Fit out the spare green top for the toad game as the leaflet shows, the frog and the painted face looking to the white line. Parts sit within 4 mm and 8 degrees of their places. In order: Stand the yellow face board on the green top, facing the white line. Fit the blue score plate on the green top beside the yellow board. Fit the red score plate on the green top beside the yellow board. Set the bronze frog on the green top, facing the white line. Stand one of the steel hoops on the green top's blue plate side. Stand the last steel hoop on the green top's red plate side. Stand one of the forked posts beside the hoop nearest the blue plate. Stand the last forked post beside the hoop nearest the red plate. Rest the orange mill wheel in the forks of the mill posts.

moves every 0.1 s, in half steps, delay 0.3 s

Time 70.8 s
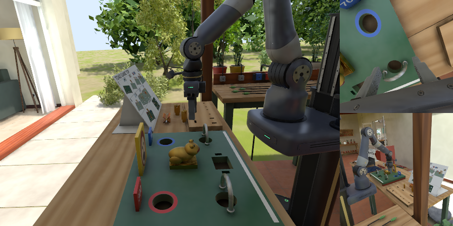C519 R516563428500600499521501598061e576445435

R482502610503508499496
R483504613500508500500
R482504610500506500496
R483502608502508501500
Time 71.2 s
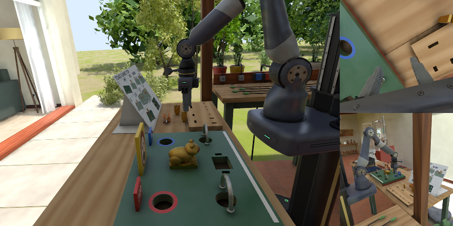C519 R513564452500600500527500596053e573446444

R485502609503508499496
R484504611503508499500
R482506610502508501496
R483508608500508500500
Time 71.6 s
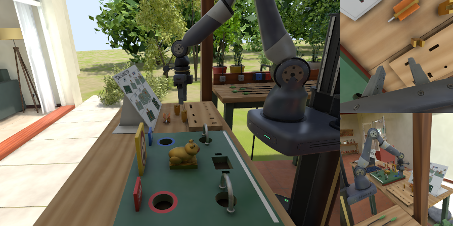C519 R510564476500600499532501595045e569450454

R484512606500506500500
R487524597502506501500
R490534580502506501500
R494536545
